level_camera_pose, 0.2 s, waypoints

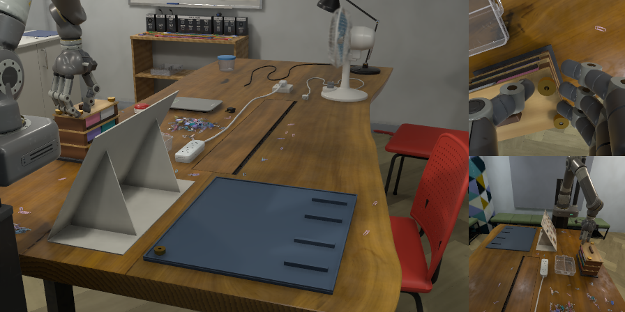R -468 431 1565, 1 100 0, -67 0 -75, 31, tips 0 -28 176, 30 25 178, 0 26 178, -30 25 178. Base. Camera 609, 0 35 94, 100 0 0
R383608641501600500433500425031t500500500i500500500m500500500r500500500 B500500500

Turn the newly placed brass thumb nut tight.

R383608641500600500463500407031i500499500r500499500
